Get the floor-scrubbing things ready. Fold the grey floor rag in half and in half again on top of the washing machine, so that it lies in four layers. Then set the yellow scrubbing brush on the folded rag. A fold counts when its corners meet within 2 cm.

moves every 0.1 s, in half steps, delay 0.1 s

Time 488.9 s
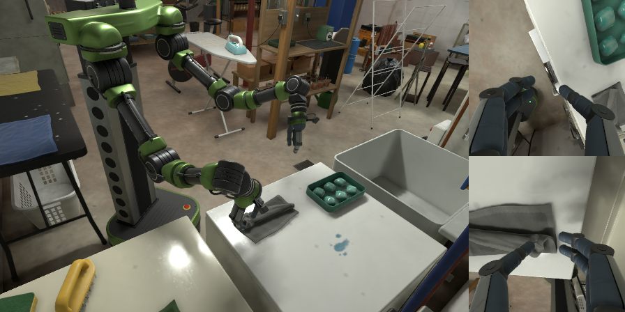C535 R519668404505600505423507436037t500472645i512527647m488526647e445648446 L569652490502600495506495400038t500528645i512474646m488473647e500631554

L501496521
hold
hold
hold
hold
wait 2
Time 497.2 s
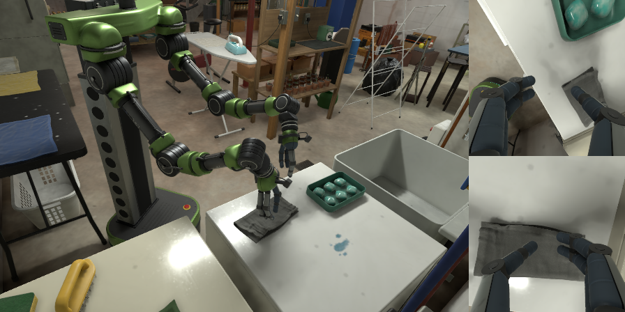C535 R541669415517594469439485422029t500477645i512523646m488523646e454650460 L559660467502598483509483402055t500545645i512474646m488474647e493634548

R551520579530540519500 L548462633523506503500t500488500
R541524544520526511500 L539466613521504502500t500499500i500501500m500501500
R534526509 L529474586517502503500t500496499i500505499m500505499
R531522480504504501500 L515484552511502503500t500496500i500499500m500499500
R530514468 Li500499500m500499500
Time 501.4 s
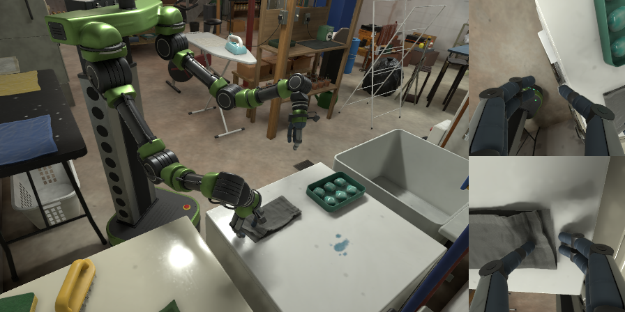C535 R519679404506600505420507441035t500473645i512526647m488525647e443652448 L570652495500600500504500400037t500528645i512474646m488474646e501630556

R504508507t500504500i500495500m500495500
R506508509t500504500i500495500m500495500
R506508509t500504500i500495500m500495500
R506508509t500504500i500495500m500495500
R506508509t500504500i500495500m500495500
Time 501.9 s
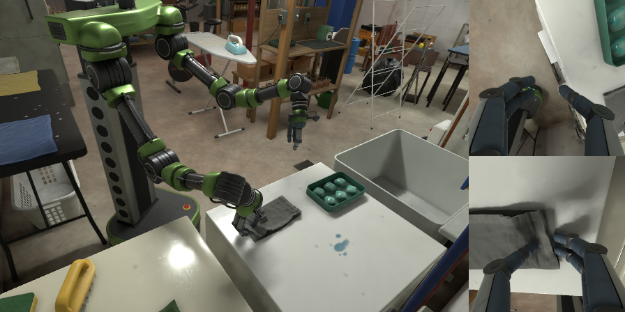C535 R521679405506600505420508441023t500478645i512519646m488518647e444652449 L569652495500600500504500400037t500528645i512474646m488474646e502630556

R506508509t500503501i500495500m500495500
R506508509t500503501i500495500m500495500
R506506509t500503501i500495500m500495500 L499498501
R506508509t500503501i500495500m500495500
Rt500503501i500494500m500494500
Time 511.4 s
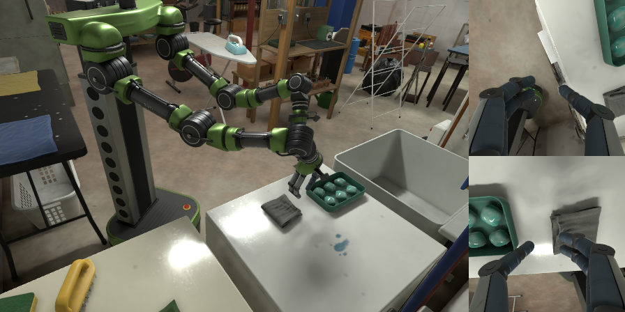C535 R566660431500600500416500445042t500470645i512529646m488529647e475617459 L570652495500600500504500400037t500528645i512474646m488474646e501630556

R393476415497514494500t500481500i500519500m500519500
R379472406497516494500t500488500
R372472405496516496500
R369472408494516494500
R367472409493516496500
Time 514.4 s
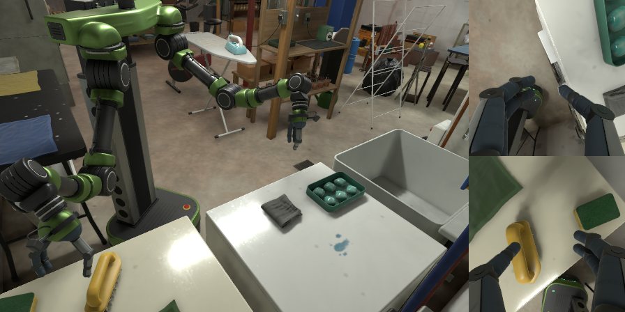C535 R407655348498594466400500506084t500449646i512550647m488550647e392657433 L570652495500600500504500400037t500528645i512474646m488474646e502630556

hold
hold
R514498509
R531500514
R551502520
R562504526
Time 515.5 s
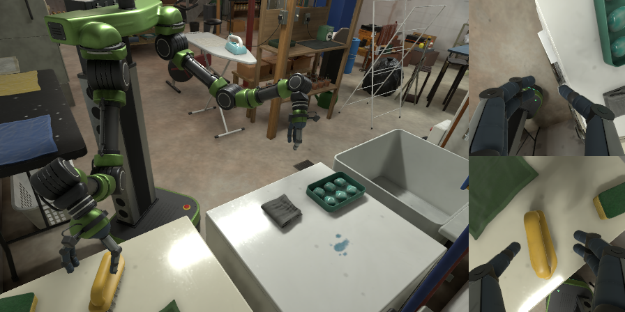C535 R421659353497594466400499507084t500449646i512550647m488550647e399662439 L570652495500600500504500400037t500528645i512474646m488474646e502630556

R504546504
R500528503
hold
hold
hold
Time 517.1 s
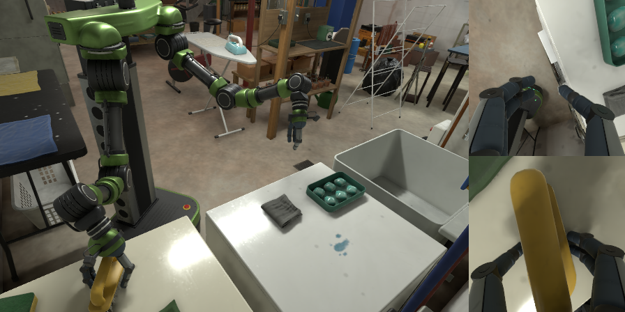C535 R425679355497594466400499506062t500461646i512538646m488541646e399669450 L569652495500600500504500400037t500528645i512474646m488474646e502630556

Rt500505500i500495500m500495501
Rt500505500i500495500
Rt500505500i500495500
Rt500502500i500499500m500498501
Rt500506498i500495499m500494500
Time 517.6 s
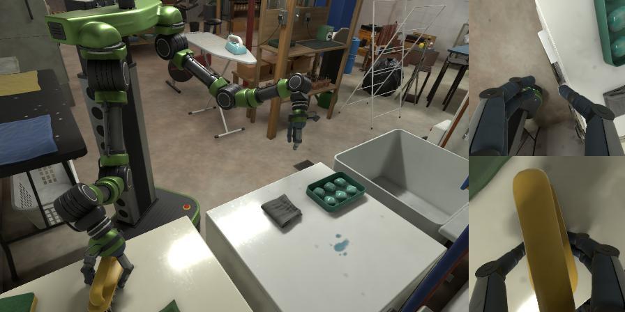C535 R425679355496594466400498506053t500467646i512533647m488541646e399669450 L570652495500600500504500400037t500528645i512474646m488474646e502630556

R501502501t500511497i500490498m500490499
R511478503t500513497i500488498m500488499
R525448506i500487497m500487499
R554418512t500512497i500486497m500490499
R582406523500496497500m500491499
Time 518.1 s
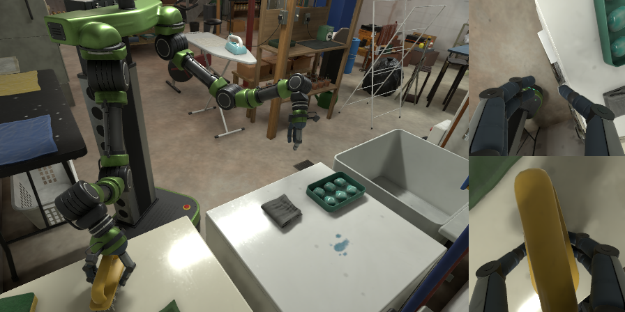C535 R427675356497594466400499506049t500469645i512533647m488537646e400668449 L570652495500600500504500400037t500528645i512474646m488474646e502630556

R609418533500482497500
R629440539499466499500
R638462540500454500500
R644476543500448500500
R645482544501448499500
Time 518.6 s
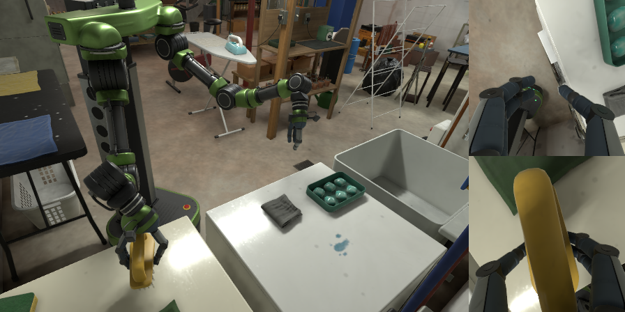C535 R448662361502594466400499491049t500469645i512533646m488537646e410663443 L570652495500600500504500400037t500528645i512474646m488474646e502630556

R647484546500450497500
R645486550500452497500
R645488553499450499500
R641490560500450500500
R638490566500450500500
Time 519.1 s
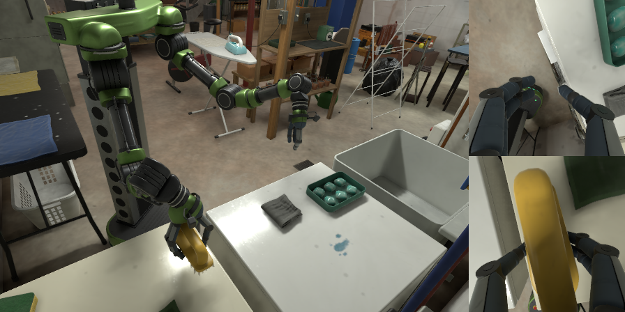C535 R482660371516594470412499453049t500469645i512533646m488537646e423658441 L570652495500600500504500400037t500528645i512474646m488474646e502630556

R634492576501452499500
R628492584501454499500
R623492592500454497500
R617494601499456499500
R613494608499454499500
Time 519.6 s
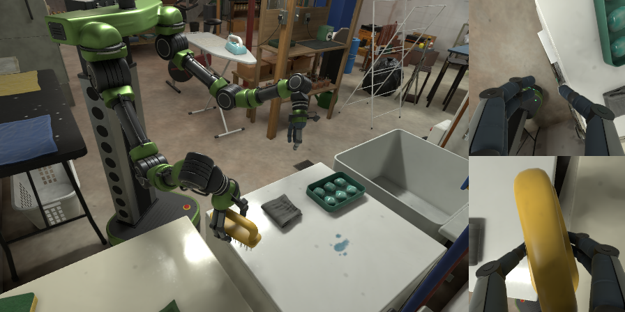C535 R510659387525594477433500426049t500469645i512533646m488537646e436652443 L570652495500600500504500400037t500528645i512474646m488474646e502630556

R608496612500452500500
R606498612501446499500
R606500612501444499500
R604506614501450499500
R601510611500462500500
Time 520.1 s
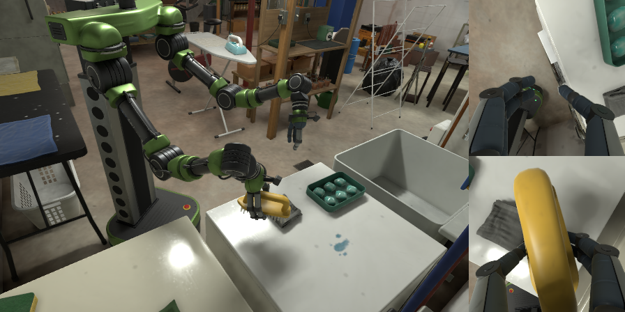C535 R533659410531594488463500407049t500469645i512533646m488537646e449647449 L570652495500600500504500400037t500528645i512474646m488474646e501630556

R584516594500472500500
R563516572500480500500
R535512544
hold
R503500508
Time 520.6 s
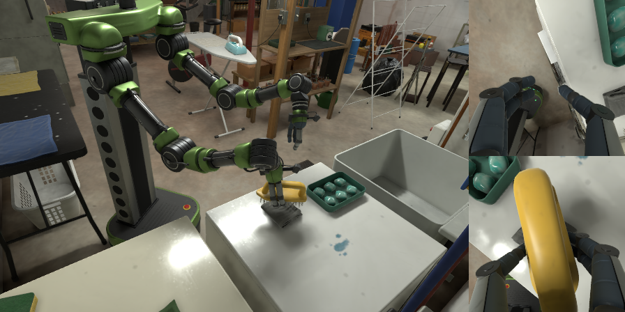C535 R548662425532594493480500402049t500469645i512533646m488537646e458642455 L570652495500600500504500400037t500528645i512474646m488474646e501630556

hold
hold
R504506504
R508516503500504500500
R514524503500506500500
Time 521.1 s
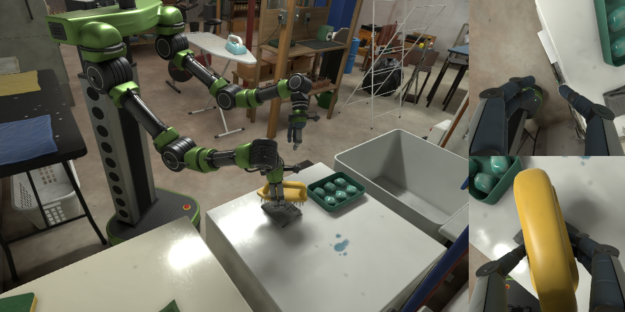C535 R549663426533594493480500402049t500469645i512533646m488537646e458642455 L570652495500600500504500400037t500528645i512474646m488474646e501630556

R516528504499508499500
R516528504499508499500
R514530506499508499500
R513530507500506500500
R511530509
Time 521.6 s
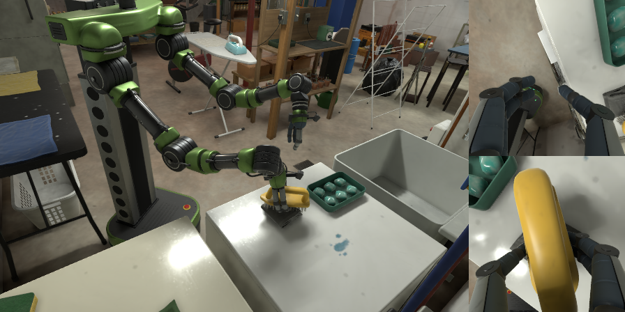C535 R552670426533594491475500403049t500469645i512533646m488537646e459643457 L570652495500600500504500400037t500528645i512474646m488474646e501630556

R508522509
R506514506
R501506504t500513497i500488498m500491499
hold
hold
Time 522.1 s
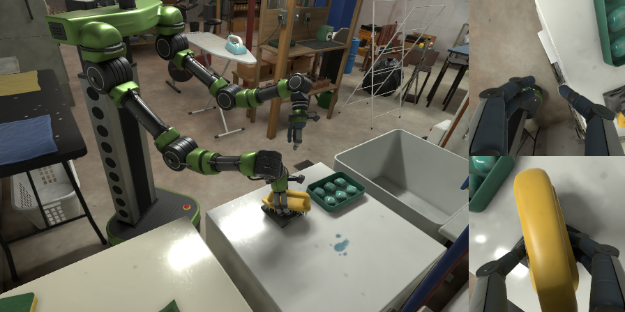C535 R554674427532594491474500403049t500469645i512533647m488537646e459643458 L570652495500600500504500400037t500528645i512474646m488474646e501630556

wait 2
Rt500505499i500495499m500496500
Rt500491501i500508501m500506501
Rt500481501i500516500m500512501
Rt500480500i500517500m500513500
Rt500487499i500511499
hold
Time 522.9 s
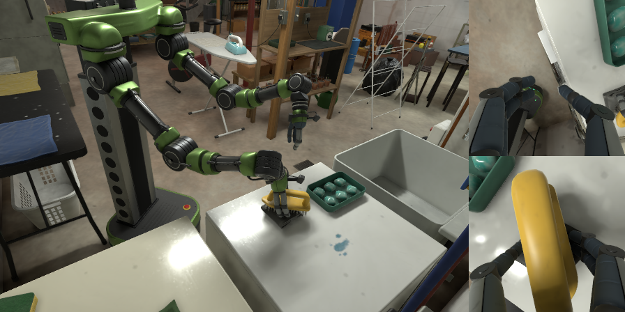C535 R554674427532594491474500403075t500453646i512546647m488546647e459643458 L570652495500600500504500400037t500528645i512474646m488474646e501630556

Rt500499500m500502500
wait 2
R499496501
hold
R499494501
R497494503
hold
R499494504
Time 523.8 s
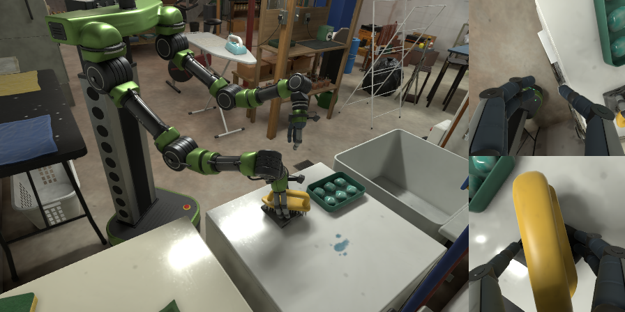C535 R554674427532594491474500403085t500448645i512550646m488550647e459643458 L570652495500600500504500400037t500528645i512474646m488474646e501630556

R500492503
R499472501
R497448503
R493416504
R486396508
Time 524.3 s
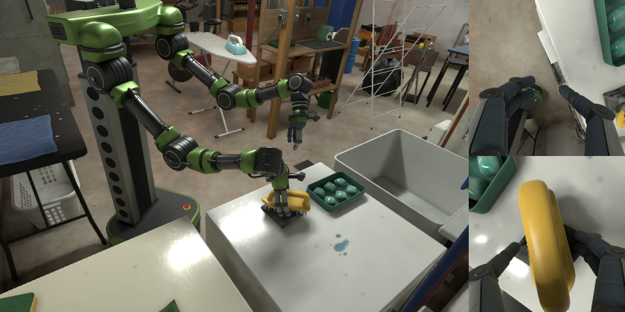C535 R554671427532594491474500403085t500448645i512550646m488551647e460642457 L570652495500600500504500400037t500528645i512474646m488474646e501630556

R470390515499506496500
R453396521497514492500
R432410531494522486500
R421420536496528482500
R425438535494528483500
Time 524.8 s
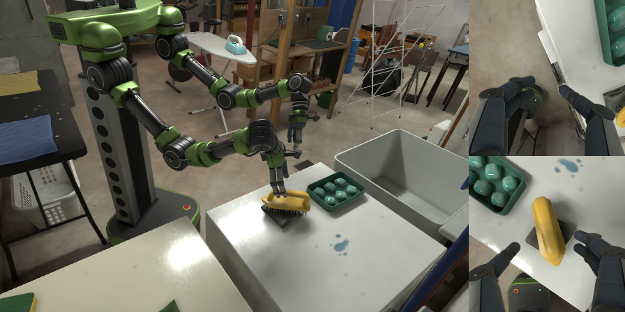C535 R548649430536592488468500405085t500448645i512550646m488551647e459643458 L570652495499600500504500400037t500528645i512474646m488474646e501630556

R440454528497522486500
R463472520497514492500
hold
hold
hold
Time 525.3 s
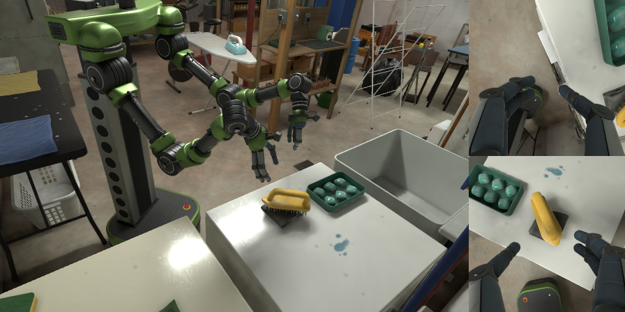C535 R537640435542588480455501411085t500448645i512550646m488551647e453652461 L570652495500600500504500400037t500528645i512474646m488474646e502630556

hold
hold
hold
hold
hold
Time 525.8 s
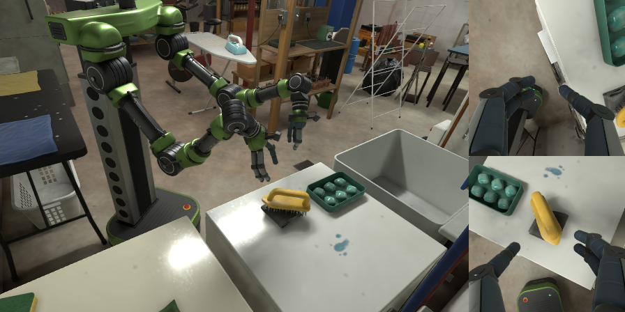C535 R537640435542588480455501411085t500448645i512550646m488551647e453652462 L570652495500600500504500400037t500528645i512474646m488474646e501630556

R499498501
hold
hold
hold
hold
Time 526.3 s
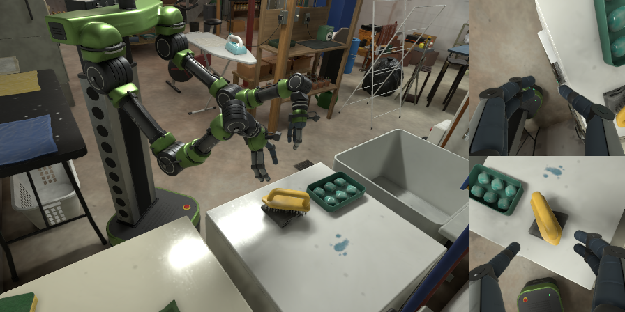C535 R537640435542588480455501411085t500448645i512550646m488551647e453652462 L570652495500600500504500400037t500528645i512474646m488474646e501630556

done
